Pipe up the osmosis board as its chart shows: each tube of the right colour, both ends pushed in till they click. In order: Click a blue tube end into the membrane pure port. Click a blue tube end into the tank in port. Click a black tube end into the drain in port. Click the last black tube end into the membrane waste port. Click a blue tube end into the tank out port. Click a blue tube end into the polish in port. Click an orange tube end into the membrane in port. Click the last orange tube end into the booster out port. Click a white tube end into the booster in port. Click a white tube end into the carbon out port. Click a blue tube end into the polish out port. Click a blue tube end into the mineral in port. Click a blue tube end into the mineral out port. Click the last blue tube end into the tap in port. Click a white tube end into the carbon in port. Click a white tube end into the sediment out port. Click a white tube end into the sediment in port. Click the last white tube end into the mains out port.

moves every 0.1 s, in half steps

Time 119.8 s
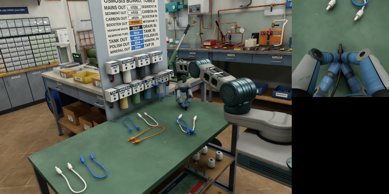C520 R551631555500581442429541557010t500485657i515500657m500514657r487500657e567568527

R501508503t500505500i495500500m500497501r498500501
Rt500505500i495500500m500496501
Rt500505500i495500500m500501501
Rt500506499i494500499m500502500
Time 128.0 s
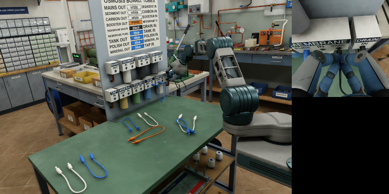C520 R535596595456573552587548506009t500487657i513500657m500515657r484500657e580538493

Rm500506500r495500500
Rr497500500
Rm500501500r499500500
hold
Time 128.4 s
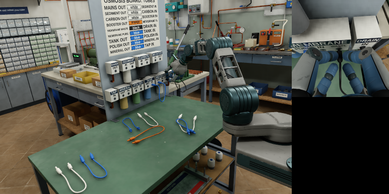C520 R535596595456573552587548506021t500481658i520500657m500520657r480500657e580538493

R501506498503496503500r501500500
R503510497506492506500
R503514497508490507500
R503512497506490506500e513512500
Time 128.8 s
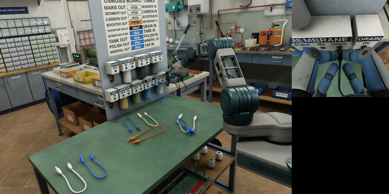C520 R535599595450569552585551513020t500480658i520500657m500520657r481500657e582539493

hold
R500502500502498501500
hold
Rt500505499i495500500m500496500r504500500
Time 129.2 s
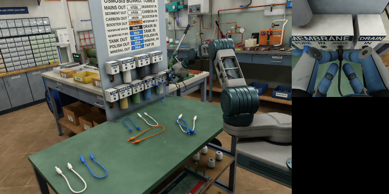C520 R535599594449568552584552515020t500481658i520500657m500520657r481500657e582540493

Rt500505499
Rt500505500r504500500
Rt500499500i500500499m500496500r504500500
Ri500500499m500496500r504500500
Rr504500501
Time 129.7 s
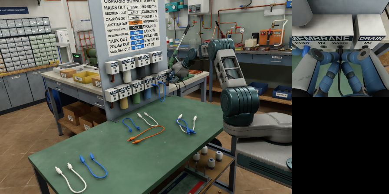C520 R535599594449568552584552515012t500483657i517500657m500515657r486500657e582540493

Rm500496500r505500500
Ri501500501m500496501r505500500
Ri501500500m500496500r507500499
Rm500494500r507500499
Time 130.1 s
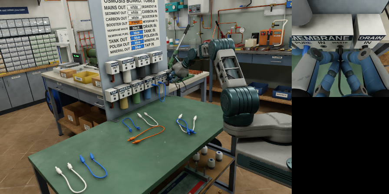C520 R535599594449568552584552515010t500483657i518500657m500512659r488500659e582540493

Rm500493499r508500498
Rm500492499r503500498
Rt500501500i498500500m500494497r507500497
Rt500504498i493500497m500489493r513500493
Rt500504500i496500500m500495497r510500497
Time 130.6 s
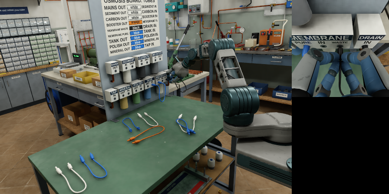C520 R535599594449568552584552515007t500485656i515500656m500511659r489500659e582540493

Ri497500501r505500498
Rt500499500i499500500m500493497r508500496
Rt500504498i493500497m500486494r515500493
hold
R496498505m500486494
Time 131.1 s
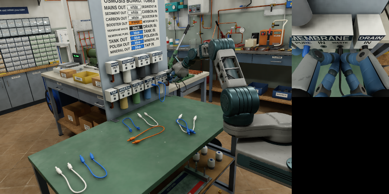C520 R535599594449568552584552515005t500486656i513500657m500511660r490500660e582540493

R493498508m500486493
R490498511
R487498512
R484500514
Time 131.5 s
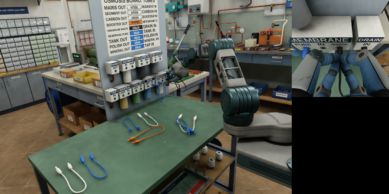C520 R535598595449568552584552515004t500487656i512500656m500511660r490500660e582540494

R483500513
R484500514
R487500512
R486500514
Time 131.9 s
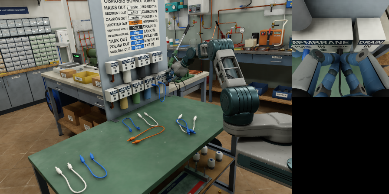C520 R534598596449569552584552515004t500488656i512500656m500511660r490500660e582541496

hold
hold
R491500507t500500499i498500498m500489494r511500493
R497500501t500492501i507500500m500502497r498500496
R505496493t500485501i516500501m500516498r480500500
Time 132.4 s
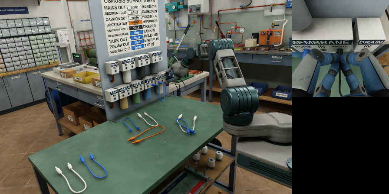C520 R534598596449569552584552515006t500486656i513500656m500511659r489500659e582540495

R514490486t500484502i519500502m500521498r483500498
R526476475t500487501m500520499r481500499
R531464468502496501500m500511499r491500498
R526462463508484495500t500497500m500504500
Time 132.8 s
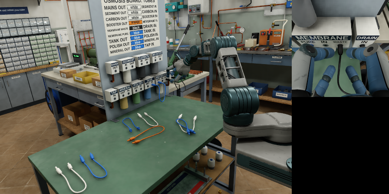C520 R538594591448568552584552516044t500469657i531500658m500532657r469500658e584537490

R519468458517468489500
R514478443523452485500
R513486428525442484500e528496476
R510496414526436486500
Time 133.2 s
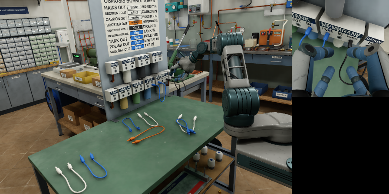C520 R541588579440566545578539549045t500468657i532500658m500533657r468500657e589534484

R507506405527434491500
R504518395525434496500
R503522384520436503500
R502528377515442512500
